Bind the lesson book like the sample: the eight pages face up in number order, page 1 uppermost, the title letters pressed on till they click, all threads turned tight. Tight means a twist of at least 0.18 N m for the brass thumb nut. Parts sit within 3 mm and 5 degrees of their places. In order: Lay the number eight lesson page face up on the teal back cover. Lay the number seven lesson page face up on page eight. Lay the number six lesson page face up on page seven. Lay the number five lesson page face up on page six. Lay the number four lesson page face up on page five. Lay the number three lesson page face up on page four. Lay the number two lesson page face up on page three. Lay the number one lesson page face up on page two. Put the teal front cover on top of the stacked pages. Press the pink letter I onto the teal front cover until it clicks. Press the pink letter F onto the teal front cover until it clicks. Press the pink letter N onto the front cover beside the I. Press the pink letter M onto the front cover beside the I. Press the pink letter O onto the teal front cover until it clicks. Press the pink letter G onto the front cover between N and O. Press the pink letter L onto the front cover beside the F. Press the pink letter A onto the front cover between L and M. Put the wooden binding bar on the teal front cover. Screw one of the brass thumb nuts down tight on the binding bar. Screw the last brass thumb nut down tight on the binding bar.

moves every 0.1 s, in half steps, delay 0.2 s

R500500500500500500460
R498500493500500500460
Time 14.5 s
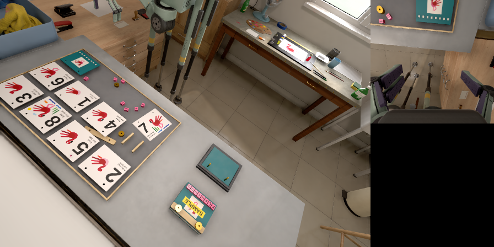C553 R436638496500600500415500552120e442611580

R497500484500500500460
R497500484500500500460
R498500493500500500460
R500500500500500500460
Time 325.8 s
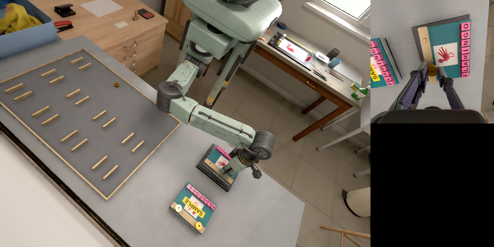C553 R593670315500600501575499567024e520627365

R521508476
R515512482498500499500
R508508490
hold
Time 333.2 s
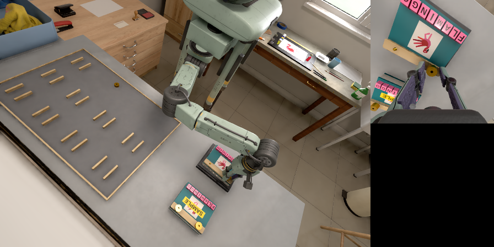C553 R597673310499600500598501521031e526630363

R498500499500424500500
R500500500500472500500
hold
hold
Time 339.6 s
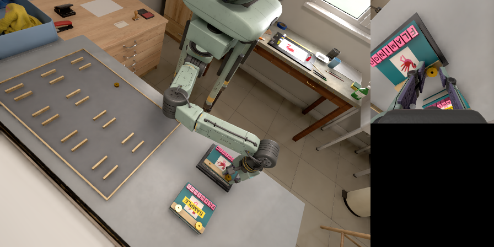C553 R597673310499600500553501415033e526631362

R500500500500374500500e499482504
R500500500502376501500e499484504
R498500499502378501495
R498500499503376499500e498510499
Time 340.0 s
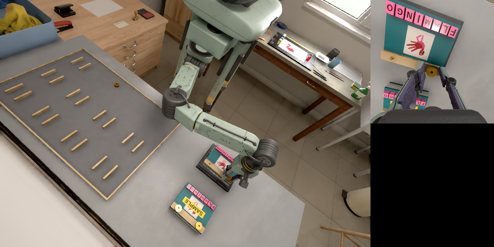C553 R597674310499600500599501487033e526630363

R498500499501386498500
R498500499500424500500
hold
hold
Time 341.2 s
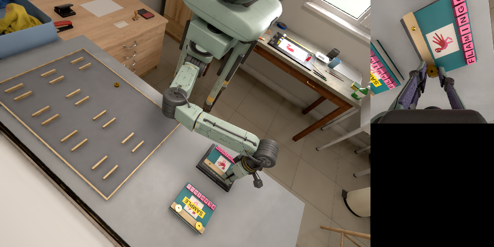C553 R597673310499600500595501530025e526630363

R502502501502562501500
R502502501500544500500
R502502501500542500500
R502502501500540500500
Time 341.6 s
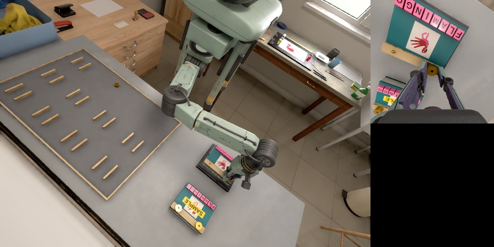C553 R597673310500600500596500472024e526629363

R502502501500546500500e502492501
R502502501500574500500
R502502501500604500500e504484501
R504502499500620500500
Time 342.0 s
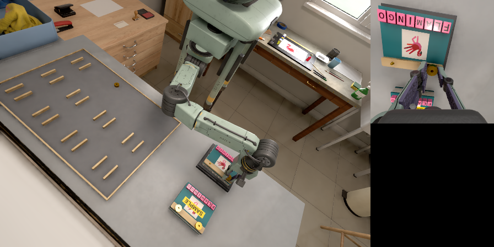C553 R597673310499600500581500442024e526628363

R504502499500620500500e503484503
R503502499499622502500
R503502499499616502500e505480504
R503502499498592499500
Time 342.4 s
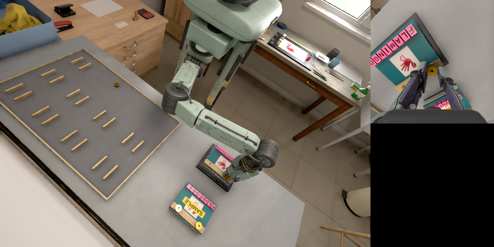C553 R597673310499600500510500401024e526625364

R503502499498560499500
R501502498498544499500
R501502498498540499500
R501502498498540499500
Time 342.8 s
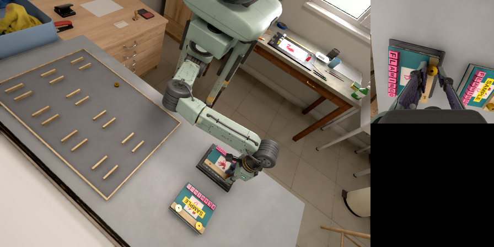C553 R597673310499600501453500412024e526623364

R501502498500546500500e501490503
R499502497499572502500
R499502497497604501500e502478505
R499502497497618501500
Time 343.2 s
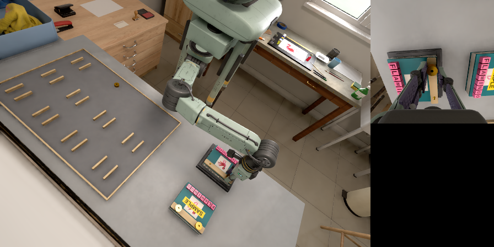C553 R597673310499600501426500432024e526621365

R499502497497624501500e504474508
R497502497497626501500
R497502497497626501500e502494501
R497502497499624502500
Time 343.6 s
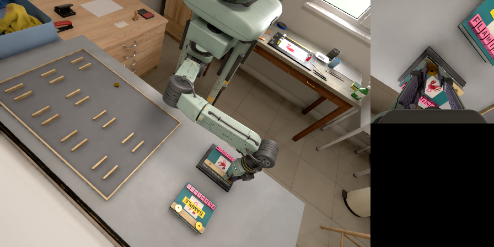C553 R597674310500600501400500510024e527616366

R496502499499622502500
R496502499499626502500e498504499
R496502499499620502500
R496502501499592502500
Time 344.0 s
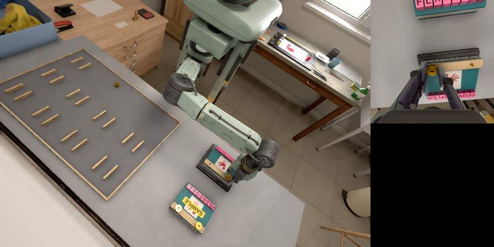C553 R597674310500600500445500583024e526617366

R496502501499562502500
R496502501499546502500
R497502501499542502500
R497502501499540502500e502486505
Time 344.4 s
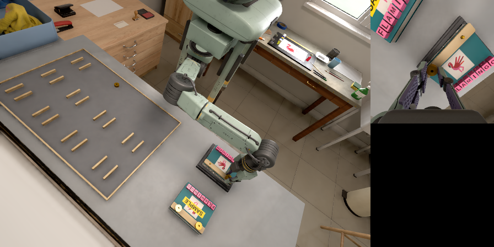C553 R597674310500600500501500600024e526616366

R497502501499538502500
R497502501499524502500
hold
hold
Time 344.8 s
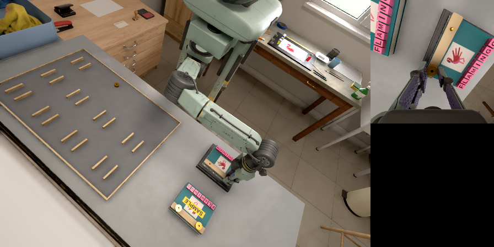C553 R597674310500600500529500596024e527614367

R498502499500450500510
R498502499500400500509e496518494
R498500499500380500500
R498498499500378500500e498520493
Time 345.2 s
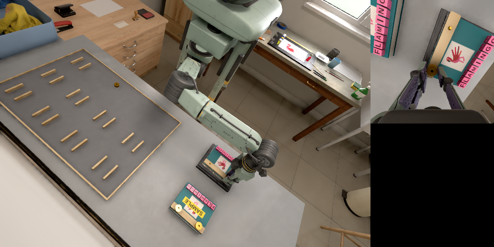C553 R597674310500600500508500600027e526616366

R499500497502378501500
R501500498502374501500e500520494
R503500499500376500500
R502500501500378500500e499516496
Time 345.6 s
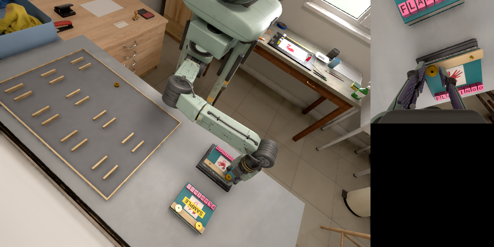C553 R597674310499600501428499569033e526621365

R500502500500378500500
R503500499502376501500e501514496
R503500499502378501500
R502500501502376501500e501510498
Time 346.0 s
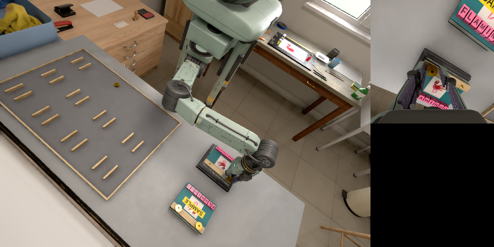C553 R597674310499600500401499488033e526625364

R502502501501376498500
R500500500501378498500
R499500502500378500500e501512496
R501500503500378500500
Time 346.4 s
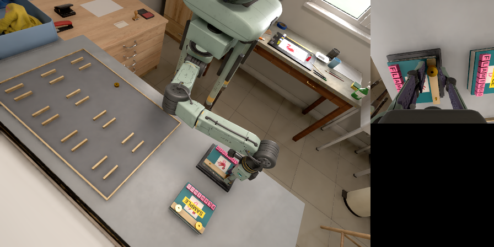C553 R597674310500600500457500410033e526628363

R501500503502376501500e501510498
R500502500502378501500
R500500500500378500500e501506498
R499500502500378500500
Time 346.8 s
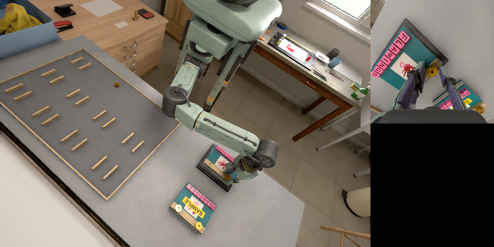C553 R597674310499600500533501405033e526631362

R499500502500378500500e501506498
R499500502503376499500e500500500
R498500499503376499500e499482504
R498500499500376500495e497486503
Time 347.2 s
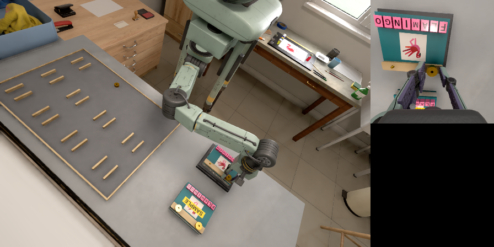C553 R597674310499600500597501476033e526632362

R498500499500378500500
R500500500502384501500e500506500
R500500500502424501500
R500500500500470500500
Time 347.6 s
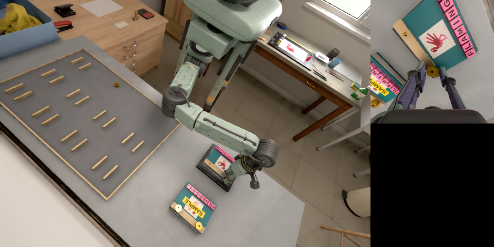C553 R597674310499600500586501550028e526631362

hold
hold
hold
hold
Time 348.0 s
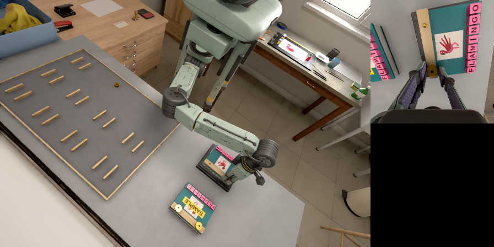C553 R597674310499600500573501569028e526631362

R500500500500550500472
R502500501500598500500e499492502
R502500501498620499500
R502500501498622499500e499488502
R502500501500626500500
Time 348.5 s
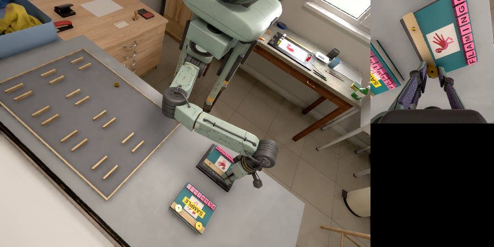C553 R597674310499600500595501531025e526630363

R502500501500620500500e501484503
R502500501499590502500
R502500501499560502500
R502500501500546500500
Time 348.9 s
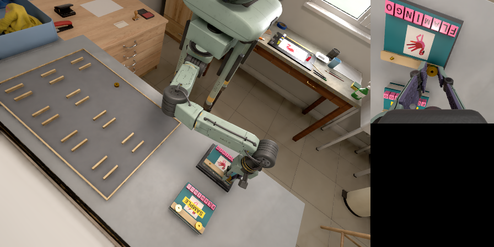C553 R597674310499600500583501444024e526627363

R502498501500540500500
R502498501500540500500e501490503
R500498500500546500500
R500500500500574500500
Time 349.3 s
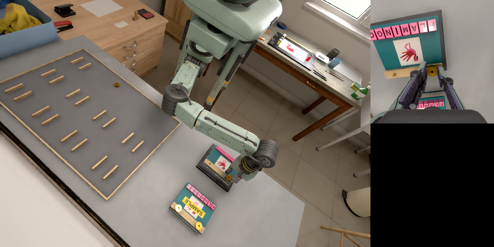C553 R597674310499600500564501423024e526627363

R501500498500602500500e501486503
R501500498497618501500
R499500497497618501500e500478506
R499500497497592501500
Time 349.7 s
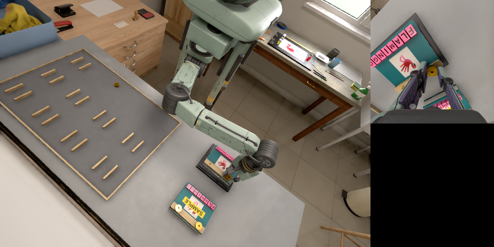C553 R597674310499600500500500400024e526624364

R499500497498560499500
R499498497498546499500
R498498499498542499500
R498500499499540502500e503486503
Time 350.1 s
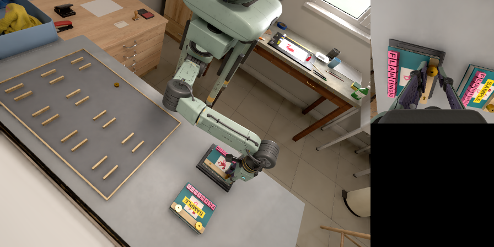C553 R597674310499600501453500412024e526622364

R500500500499546502500
R498498499497574501500
R498500499497604501500e500482506
R498500499497620501500
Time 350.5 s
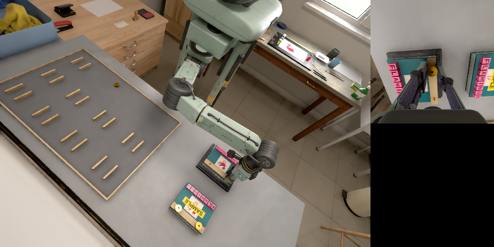C553 R597674310499600501427500432024e526620365

R498500499497624501500e504474508
R498500499499624502500e501492503
R498500499499618502500
R500500500499588502500
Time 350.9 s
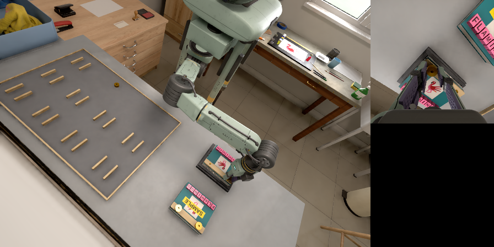C553 R597674310499600500401499511024e527617366

R500500500499562502500
R500500500499544502500
R500500500500540500500
R500500500500540500500
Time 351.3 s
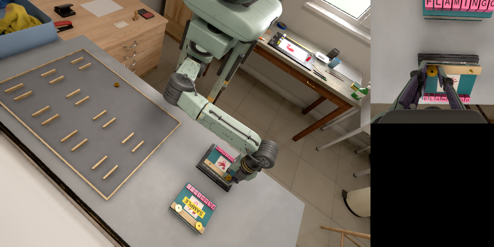C553 R597674310499600500426499567024e527616366

R500500500500546500500e497512497
R499500502497574501500
R499500502497604501500
R499500502499620502500e504478508
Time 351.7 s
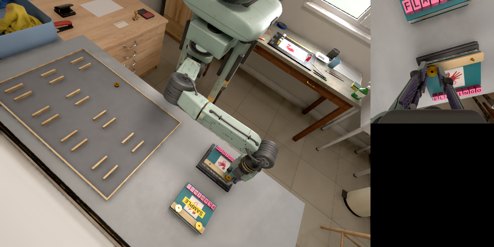C553 R597674310499600501448499586024e526617366

R499500502500612500500
R499498502498576499500
hold
hold
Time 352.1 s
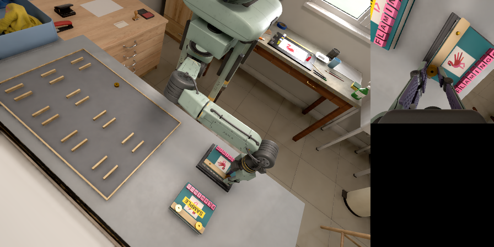C553 R597674310499600500525500597024e527614367

R500500500500500500500
hold
hold
R500498500500452500510e501504498
R500498500500404500509
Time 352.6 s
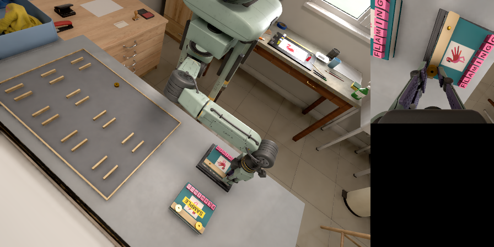C553 R597674310499600500531500595024e527614367

R501500498500380500500e496522492
R501502498500378500500
R501500498502380501500e498524493
R500500500502380501500e500520494
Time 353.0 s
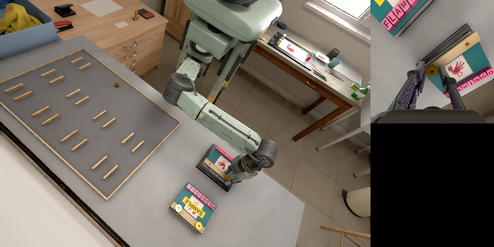C553 R597674310499600500456500590033e526618366

R501500498502380501500
R503500499501382498500e498520495
R502502501501378498500
R500500500500380500500e502514494
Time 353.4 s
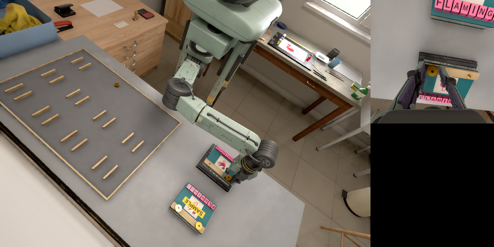C553 R597674310500600500403499525033e526622364

R502500501502382501500
R502500501502380501500e504514495
R502502501500380500500
R502500501500380500500e501508498
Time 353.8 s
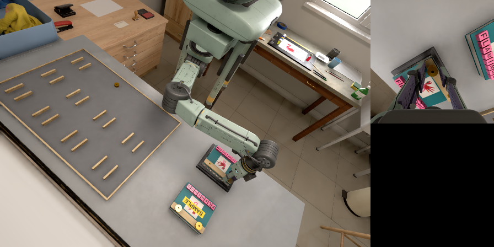C553 R597674310499600501418500442033e526626363

R502500501500380500500
R500498500502380501500e501510498
R499500502502382501500
R499500502502380501500e501510498
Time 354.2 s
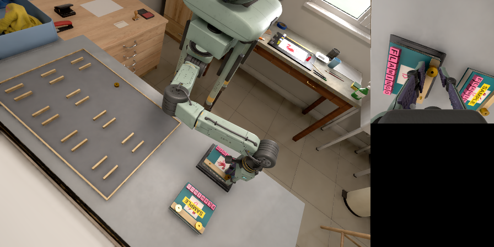C553 R597674310499600500502500400033e526628363

R501502503501380498500
R500500500501378498500e498508499
R500500500500382500500
R500500500502380501495e500504500
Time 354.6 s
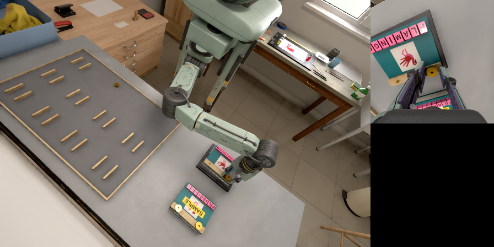C553 R597674310500600500570500428033e526631362

R499500502502378501500
R497500501500388500500e497486503
R499500502500430500500
R500498500500474500500e499484504
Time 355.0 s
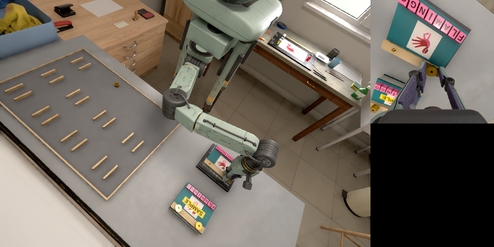C553 R597674310499600500600501505028e526631362

R501500498
R500500500500500500500
hold
R500500500
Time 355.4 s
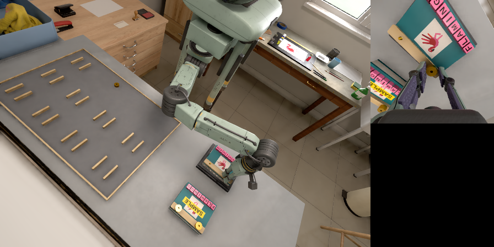C553 R597674310499600500599501517028e526629363

hold
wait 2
R500500500500548500472
R500500500500596500500e499492502
R502500501500618500500e499486504
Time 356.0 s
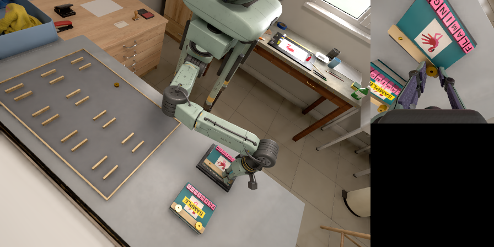C553 R597674310499600500600501494027e526629363

R502500501498618499500
R503500499498622499500e501486503
R503500499500622500500
R503500499500618500500e502478505
